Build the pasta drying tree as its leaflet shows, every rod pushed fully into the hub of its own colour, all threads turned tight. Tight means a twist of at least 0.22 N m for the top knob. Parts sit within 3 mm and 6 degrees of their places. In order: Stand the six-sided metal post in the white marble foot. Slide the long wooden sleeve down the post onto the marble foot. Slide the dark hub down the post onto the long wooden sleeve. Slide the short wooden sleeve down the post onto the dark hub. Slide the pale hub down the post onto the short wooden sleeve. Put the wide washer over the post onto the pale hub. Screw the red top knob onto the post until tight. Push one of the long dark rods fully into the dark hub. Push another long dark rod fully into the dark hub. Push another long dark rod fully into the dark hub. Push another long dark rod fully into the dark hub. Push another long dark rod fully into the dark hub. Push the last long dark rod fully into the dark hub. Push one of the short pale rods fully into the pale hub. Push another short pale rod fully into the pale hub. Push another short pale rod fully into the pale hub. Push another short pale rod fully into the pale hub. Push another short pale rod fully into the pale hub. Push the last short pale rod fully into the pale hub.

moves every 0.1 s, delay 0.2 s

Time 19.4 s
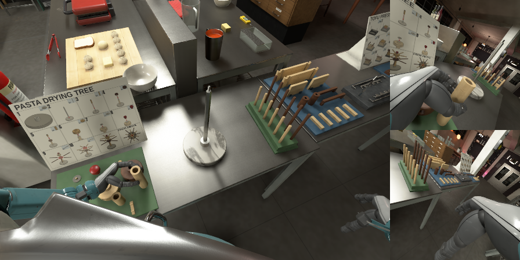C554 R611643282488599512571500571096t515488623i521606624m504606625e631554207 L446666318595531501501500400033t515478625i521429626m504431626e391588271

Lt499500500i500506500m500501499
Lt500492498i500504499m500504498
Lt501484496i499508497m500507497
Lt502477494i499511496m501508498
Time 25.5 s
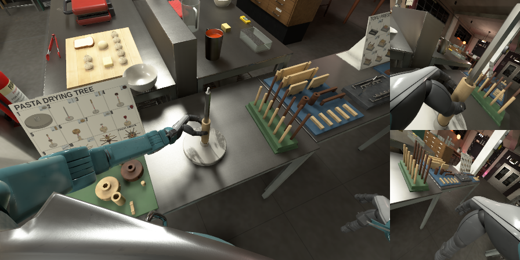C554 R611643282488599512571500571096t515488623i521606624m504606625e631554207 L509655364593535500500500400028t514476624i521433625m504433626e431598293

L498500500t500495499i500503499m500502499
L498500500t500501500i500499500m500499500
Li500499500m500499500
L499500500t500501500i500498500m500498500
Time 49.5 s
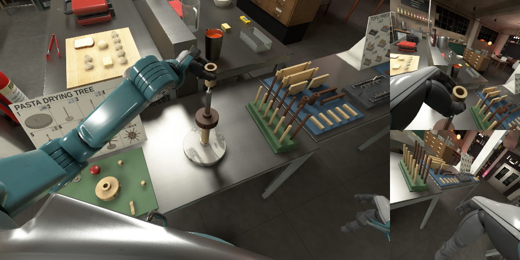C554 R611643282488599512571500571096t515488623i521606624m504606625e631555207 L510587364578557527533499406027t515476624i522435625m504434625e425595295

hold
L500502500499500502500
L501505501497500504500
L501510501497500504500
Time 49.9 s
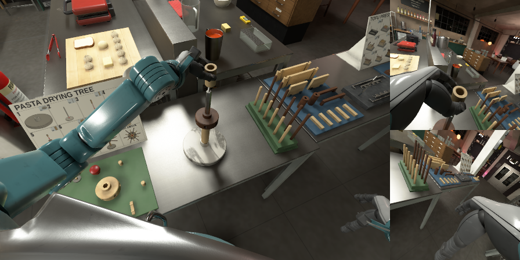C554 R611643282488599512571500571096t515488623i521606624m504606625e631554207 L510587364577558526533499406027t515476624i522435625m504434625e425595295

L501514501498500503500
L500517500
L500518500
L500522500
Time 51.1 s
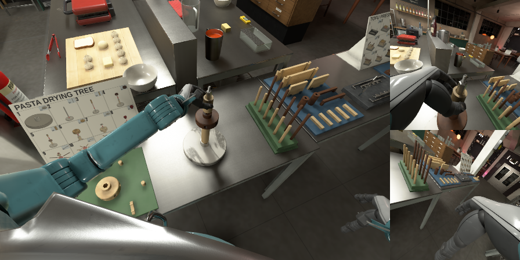C554 R611643282488599512571500571096t515488623i521606624m504606625e631554207 L510619365575562524533497406027t515476624i522435625m504434625e425601285

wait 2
Lt501485497i499509498m501505499
Lt500495499i500503499m500502499
L499499500t500501500i500499500m500499500
Lt500501500i500499500
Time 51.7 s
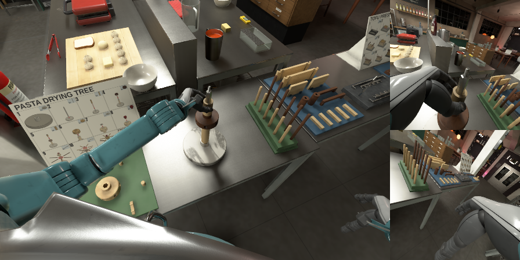C554 R611643282488599512571500571096t515488623i521606624m504606625e631554207 L510621365575562524533497406028t515477624i521434625m504433625e425602284

L499499499t500501500i500498500m500498500
L498498499t500502500i500498500m500498500
L493494498t500505500i500493500m500493500
L487490496t500511500i500488500m500488500
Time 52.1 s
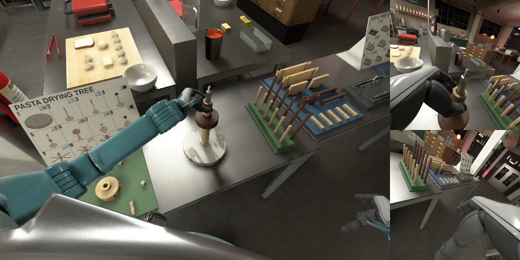C554 R611643282488599512571500571096t515488623i521606624m504606625e631554207 L509620364575562525533497406033t515479624i522432625m504431625e425602284

L480487493t500515500i500484500m500484500
L474487490500500501500t500517500i500482500m500483500e472491498
L468499485499500504500t500517500i500482500m500483500e467490492
L464514481497500507500t500517499i499484500m500483500
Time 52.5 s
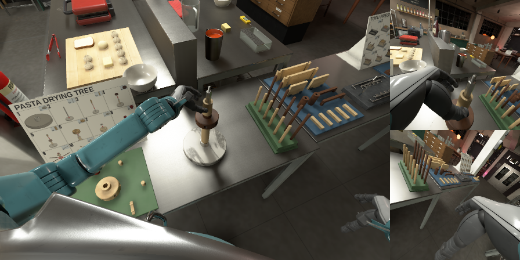C554 R611643282488599512571500571096t515488623i521606624m504606625e631554207 L501615362574562525533498406065t515494625i522414626m504414625e416599283

L461522479497500508500t500513498i499489499m500485499
L460523478497500508500i500493499m500491500
L460523478497499508500i500497499
L461523478497499508500
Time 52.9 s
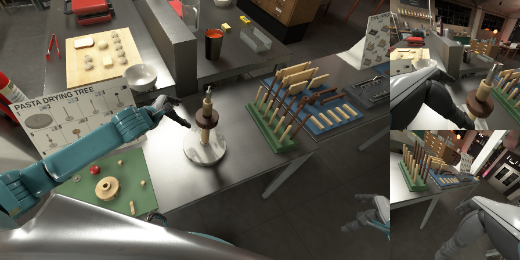C554 R611643282488599512571500571096t515488623i521606624m504606625e631554207 L484623353567571522534498406096t515512623i521398625m504395625e402595275

L461523478497500508500
L461524478497500508500e472480483
L461524478498499508500e475479484
L460523478498499508500e478480483
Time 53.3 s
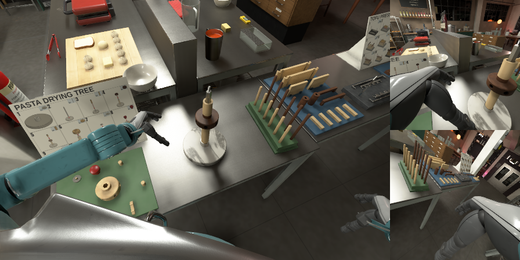C554 R611643282488598512571500571096t515488623i521606624m504606625e631554207 L467633343558579520535498406096t515513623i521394624m504394626e389588266

L460523478497499509500e480480484
L461524478497499509500
L461524478497499508500
L461524478497500508500
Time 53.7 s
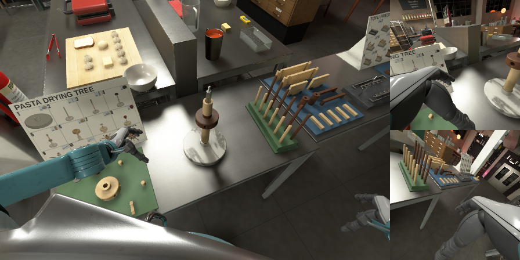C554 R611643282488599512571500571096t515488623i521606624m504606625e631554207 L449644333547586518536499407096t515513623i521394624m504394626e381580259

L461523478497500508500
L460523478497499509500
L460524478497499509500
L461524478497499508500e495490490
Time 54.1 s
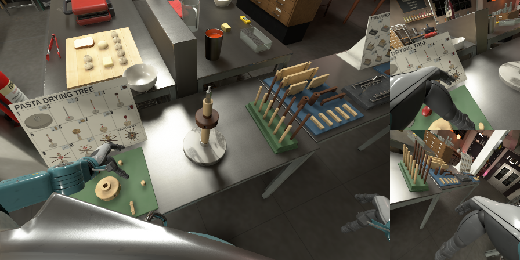C554 R611643282488599512571500571096t515488623i521606624m504606625e631554207 L432654323537592514537499407096t515513623i521394624m504394626e376573253

L461524478497499508500e496492490
L463524480498499508500e498497489
L476526486498499506500
L490527493499500503500
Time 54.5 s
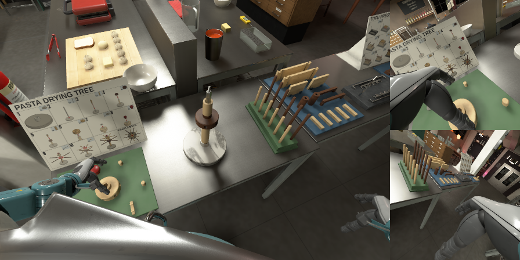C554 R611643282488599512571500571096t515488623i521606624m504606625e631554207 L415665314525596511538500408096t515513623i521394624m504394626e374569248

L498517498
L500506499500500501500
hold
hold
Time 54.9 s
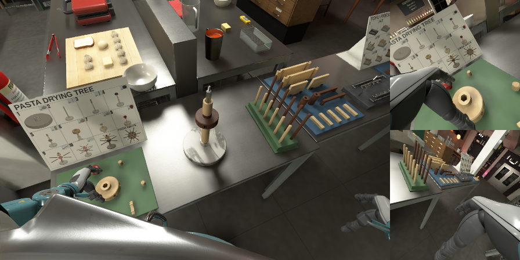C554 R611643282488599512571500571096t515488623i521606624m504606625e631554207 L412672312523597510538500408096t515513623i521394624m504394626e377574246

hold
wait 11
L501509501499499500500
L503517501499498500500
L505519502
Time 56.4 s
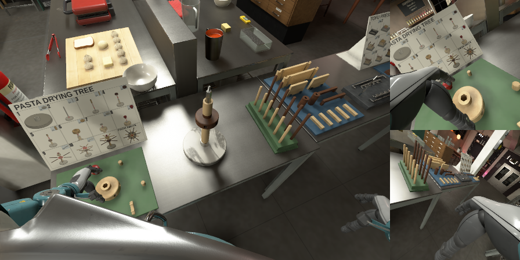C554 R611643282488599512571500571096t515488623i521606624m504606625e631554207 L412673312522597509539500408096t515513623i521394624m504394626e377576246

L505518502
L504516502
L503514501
L502508500
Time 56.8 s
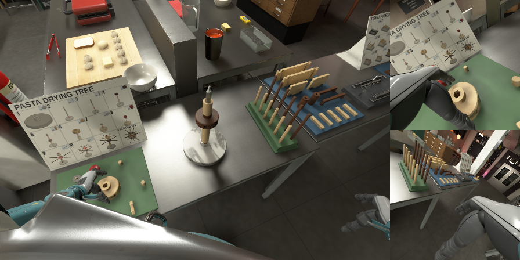C554 R611643282488599512571500571096t515488623i521606624m504606625e631554207 L414681313522597509540500408096t515513623i521394624m504394626e383583245

hold
hold
hold
hold
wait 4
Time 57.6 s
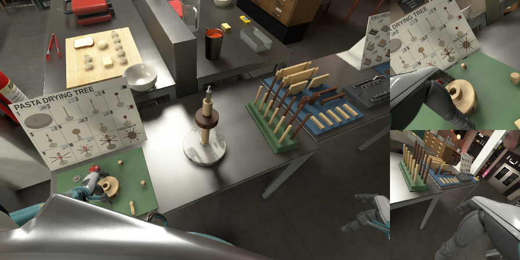C554 R611643282488599512571500571096t515488623i521606624m504606625e631554207 L414683313522597509540500408096t515513623i521394624m504394626e384585244

Lt500489502i500505501m500505500
hold
Lt500491501i500506501
Lt500497500i500505500m500504500
Lt500501500i500505500m500504500
Li500499500m500504500
Li500497500m500504500
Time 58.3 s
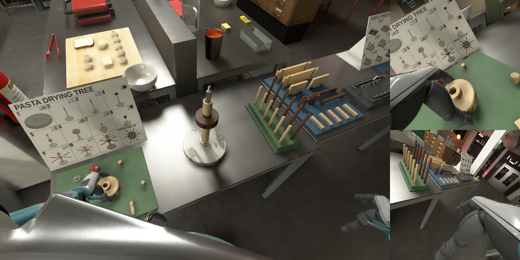C554 R611643282488599512571500571096t515488623i521606624m504606625e631554207 L414683313522597509540500408087t515504624i521403625m504401626e384585244

Lm500504500
Lm500504500
Lt500496501i500503501m500501500
Lt500486502i500509502m500503500
Lt501478501i500514502m500506500
L500495501t501476501i499514502m500508500
